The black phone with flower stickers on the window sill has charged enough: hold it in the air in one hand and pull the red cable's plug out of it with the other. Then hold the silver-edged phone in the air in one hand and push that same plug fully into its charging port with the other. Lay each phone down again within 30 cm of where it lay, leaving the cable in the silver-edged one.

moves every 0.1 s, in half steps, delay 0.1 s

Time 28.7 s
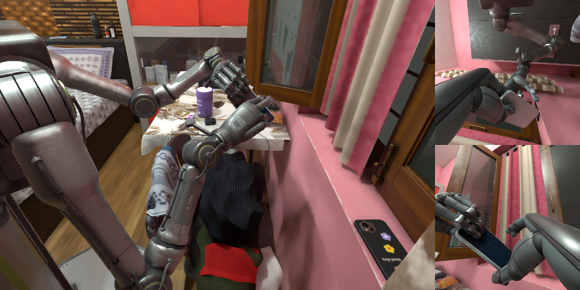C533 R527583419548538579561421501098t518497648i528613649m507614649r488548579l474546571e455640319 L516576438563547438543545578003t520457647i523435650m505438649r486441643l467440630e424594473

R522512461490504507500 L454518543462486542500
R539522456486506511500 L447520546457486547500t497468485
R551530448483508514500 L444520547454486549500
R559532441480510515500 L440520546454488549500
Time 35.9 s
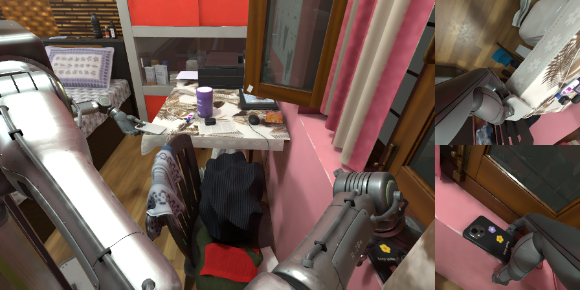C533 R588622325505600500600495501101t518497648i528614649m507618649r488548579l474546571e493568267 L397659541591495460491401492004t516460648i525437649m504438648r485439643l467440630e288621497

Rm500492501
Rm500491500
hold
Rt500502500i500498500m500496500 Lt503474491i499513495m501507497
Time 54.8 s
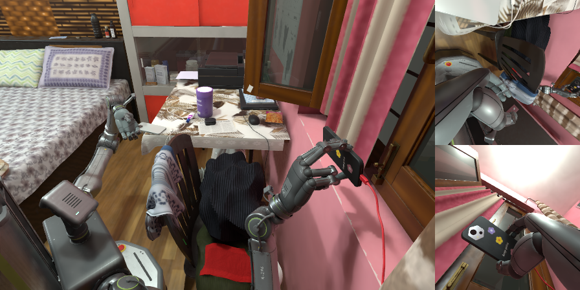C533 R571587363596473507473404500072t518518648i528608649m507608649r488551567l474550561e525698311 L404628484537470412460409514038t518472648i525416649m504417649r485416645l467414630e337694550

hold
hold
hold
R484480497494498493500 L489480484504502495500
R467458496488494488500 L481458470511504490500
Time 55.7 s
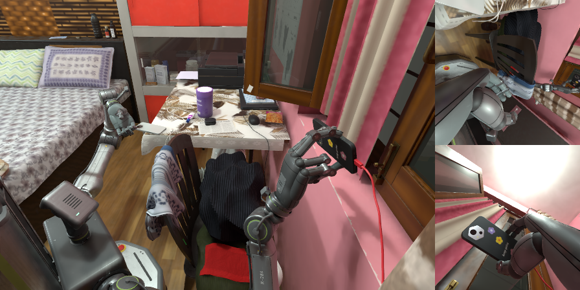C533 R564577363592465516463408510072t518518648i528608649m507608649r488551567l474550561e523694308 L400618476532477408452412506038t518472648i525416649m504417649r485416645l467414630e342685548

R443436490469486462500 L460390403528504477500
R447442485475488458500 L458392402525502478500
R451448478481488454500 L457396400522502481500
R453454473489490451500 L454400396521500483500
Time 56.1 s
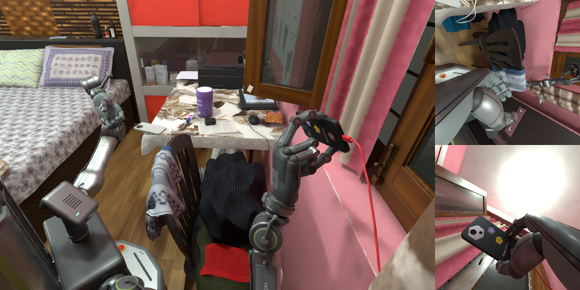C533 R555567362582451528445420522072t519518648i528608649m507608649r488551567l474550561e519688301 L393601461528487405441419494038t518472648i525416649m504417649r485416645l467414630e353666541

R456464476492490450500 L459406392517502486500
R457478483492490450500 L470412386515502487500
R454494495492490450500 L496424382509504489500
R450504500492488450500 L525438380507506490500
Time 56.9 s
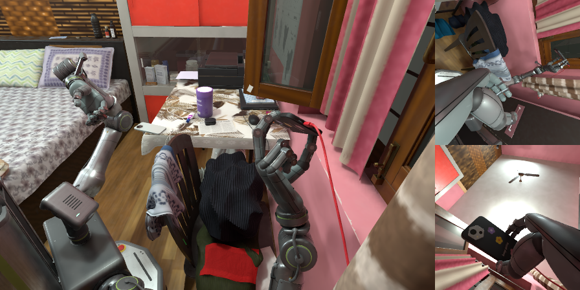C533 R537562359542419541409462520072t519518648i528608649m507608649r488551567l474550561e518688299 L396580425522497402432428487038t518472648i525416649m504417649r485416645l467414630e376635513

R405510486510486452500 L607514403500508496500
R401512482512484453500 L607522403500506496500
R394514481512484453500 L604530404500506496500
R389516479515484452500 L600534402498506495500
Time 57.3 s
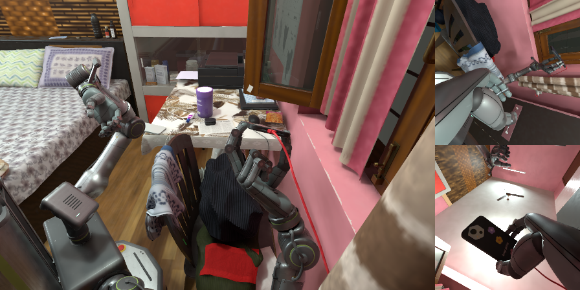C533 R521564357517410539402487511072t519519648i528608649m507608649r488551567l474550561e518688300 L413582408518497402430430490038t518472648i525416649m504417649r485416645l467414630e395635501

R385520477515484452500 L597540401497508497500
R384524475515484452500 L593546399497508497500
R382528474514484454500 L588550397497508497500
R381532471516484455500 L581552396496506494500
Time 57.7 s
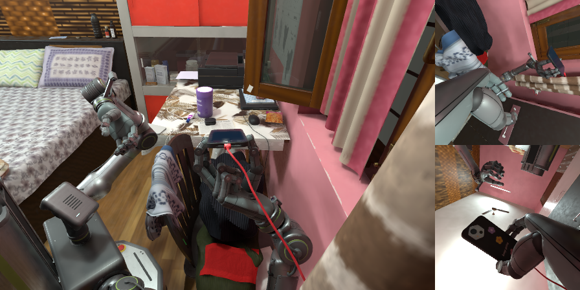C533 R502567353489406532401512502072t519519648i528608649m507608649r488551567l474550561e519688302 L429588392513496401428431494038t518472648i525416649m504417649r485416645l467414630e412642487

R380536470516482455500 L568548407495506496500
R380540469517482453500 L551542424497504497500
R381544467517482453500 L530526452
R381548467517482453500 L513514475
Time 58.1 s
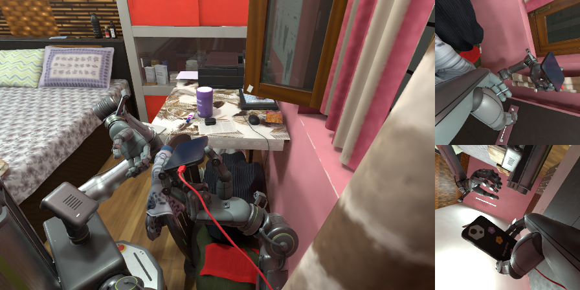C533 R482574348463410522407537495072t519519648i528608649m507608649r488551567l474550561e519686302 L439596377509494401426433498038t518472648i525416649m504417649r485416645l467414630e425651474

R384554466516482455500
R387558463516482455500
R391562460516480455500
R397564461518480455500t502537490
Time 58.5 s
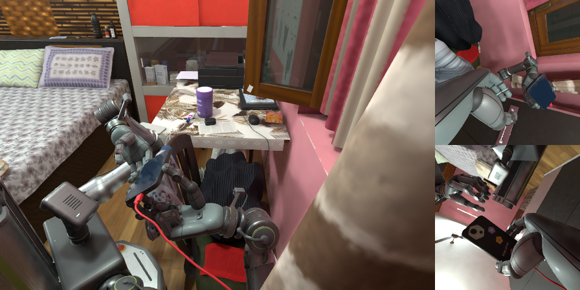C533 R463583342440420510420559491072t519519648i528608649m507608649r488551567l474550561e519684303 L441597375509493401426433498038t518472648i525416649m504417649r485416645l467414630e427653471

R411560465515482461500
R430550471512486468500
R454532480507490479500
hold
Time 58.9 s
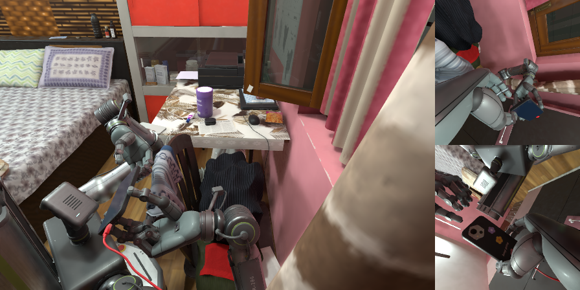C533 R449593336425434499434575489072t519519648i528609649m507608649r488551567l474550561e518682303 L441597375509494401426433498038t518472648i525416649m504417649r485416645l467414630e427653471

R488504497502498495500
hold
hold
R497496501
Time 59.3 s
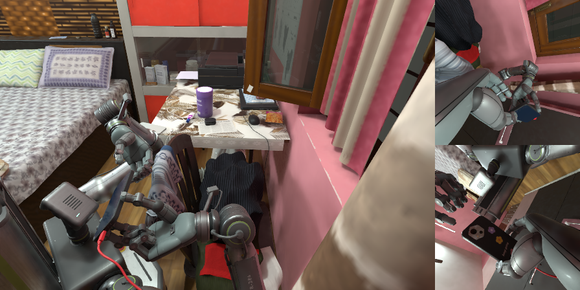C533 R447595335423436497437577489072t519519648i528609649m507608649r488551567l474550561e518681304 L441597375509494401426433497038t518472648i525416649m504417649r485416645l467414630e427653471

hold
hold
Rt501537490
L495500502
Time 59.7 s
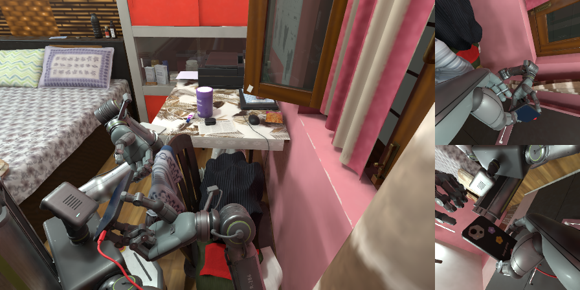C533 R447595335423437497437577489072t519519648i528609649m507608649r488551567l474550561e518681304 L441597375509493401426433497038t518472648i525416649m504417649r485416645l467414630e427653471

hold
hold
L497498501
hold
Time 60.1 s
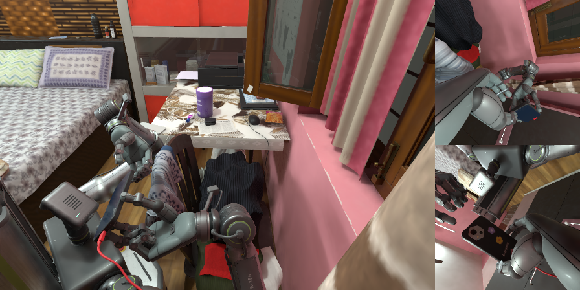C533 R447595335423437497437577489072t518519648i528609649m507608649r488551567l474550561e518681304 L440597375509493401426433497038t518472648i525416649m504417649r485416645l467414630e427653471

hold
hold
hold
hold
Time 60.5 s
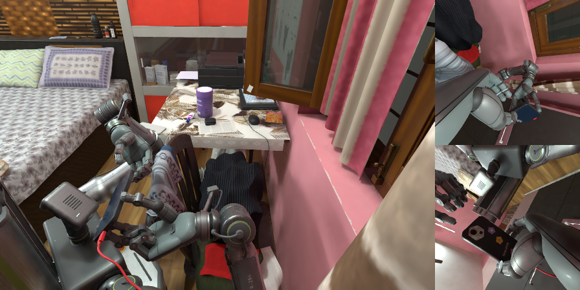C533 R447595335423437497437577489072t518519648i528609649m507608649r488551567l474550561e518681304 L441597375509494401426433497038t518472648i525416649m504417649r485416645l467414630e427653471

R495498511
R492500523
R491500540
R490502552
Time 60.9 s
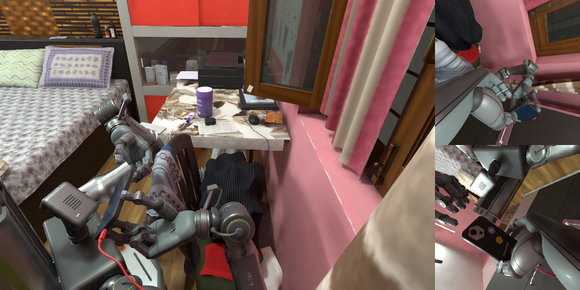C533 R447595337423437497437577489072t518519648i528609649m507608649r488551567l474550561e519681306 L441597375509494401426433497038t518472648i525416649m504417649r485416645l467414630e427653471

R488502560
R487502564
R487502564
R488502562
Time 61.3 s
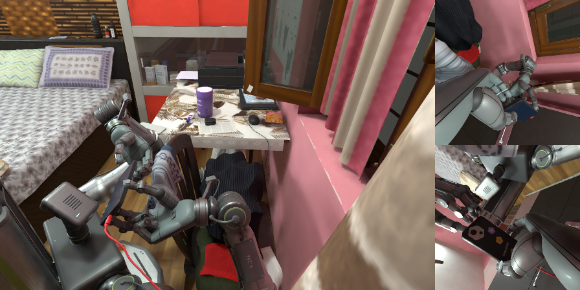C533 R446596347423437496437577489072t518519648i528609649m507608649r488551567l474550561e523682318 L441597375509494401426433497038t518472648i525416649m504417649r485416645l467414630e427653471

R488502556
R491502544
R491500529
hold
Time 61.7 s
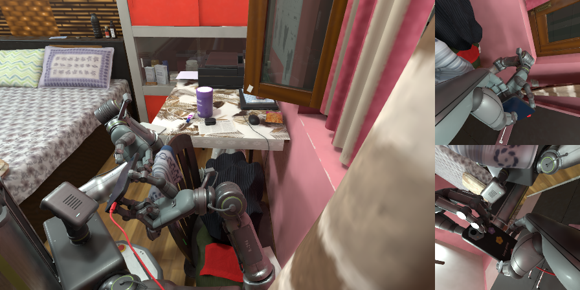C533 R445596355423437496437577489072t518519648i528609649m507608649r488551567l474550561e526683330 L441597375509493401426433498038t518472648i525416649m504417649r485416645l467414630e427653471

hold
hold
hold
hold
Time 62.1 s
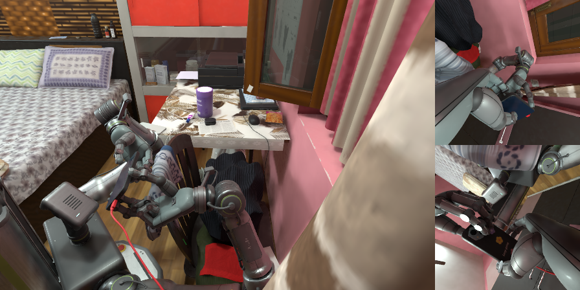C533 R444597356423437496437577489072t518519648i528609649m507608649r488551567l474550561e526683332 L441597375509494401426433497038t518472648i525416649m504417649r485416645l467414630e427653471

R497498501
hold
R497500501
hold
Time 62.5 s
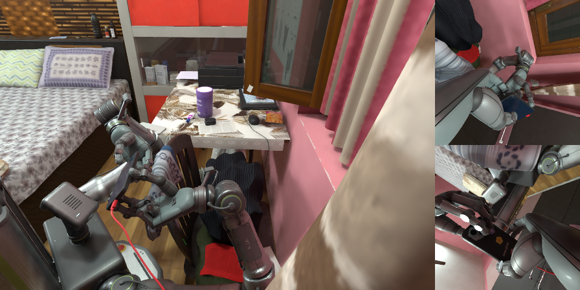C533 R445597357423437497437577489072t518519648i528609649m507608649r488551567l474550561e526683332 L441597375509494401426433497038t518472648i525416649m504417649r485416645l467414630e427653471

R497498501
hold
hold
Rt504537491i498478500m500482498
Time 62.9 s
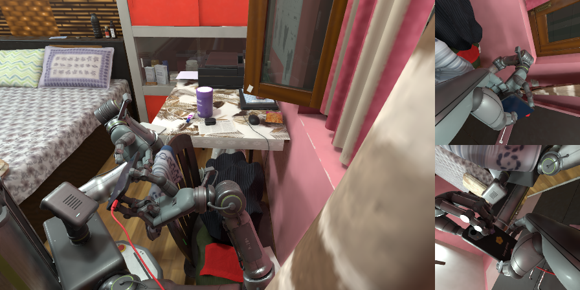C533 R445597357423437497437577489072t518519648i528609649m507608649r488551567l474550561e526683332 L441597375509494401426433497038t518472648i525416649m504417649r485416645l467414630e427653471

hold
R496498500501500503500
hold
hold
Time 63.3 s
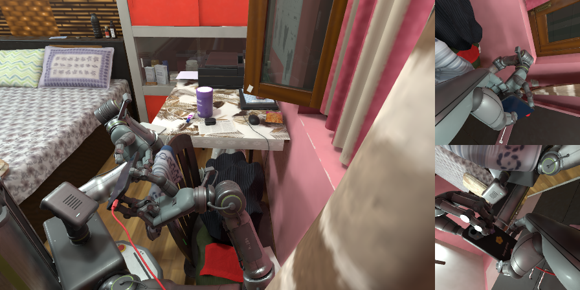C533 R445597357423436496437577489072t519519648i528609649m507608649r488551567l474550561e527683332 L441597375509493401426433497038t518472648i525416649m504417649r485416645l467414630e427653471

R497496501500500500500
hold
hold
hold
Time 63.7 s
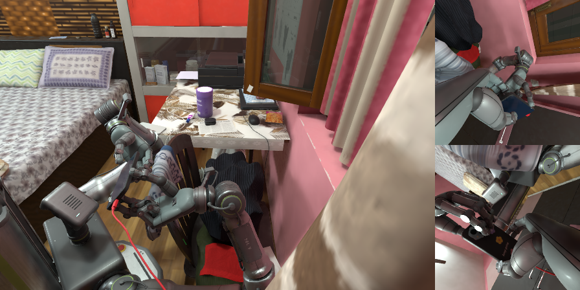C533 R445597357423436496436577489072t519519648i528609649m507608649r488551567l474550561e527684332 L441597375509493401426433497038t518472648i525416649m504417649r485416645l467414630e427653471

hold
Lt500497500i500502500m501503500r500502500l500502500
Lt500494500i500505500m501506500r500505500l500505500
hold
Lt500495500i500505500m500506500r500505500l500505500
Lt500495500i500505500m500506500r500505500l500505500
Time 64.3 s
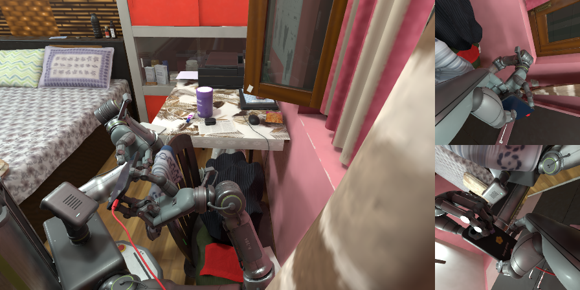C533 R445597357423436496437577489072t519519648i528609649m507608649r488551567l474550561e527684332 L441597375509494401426433497027t518467648i525421649m505422649r485420645l467418630e427653471

Rt502537490i499478500 Lt500495500i500505500m500506500r500505500l500505500
Lt500495500i500505500m500506500r500505500l500505500
Lt500495500i500505500m500506500r500505500l500506500
Lt500495500i500505500m500506500r500505500l500505500
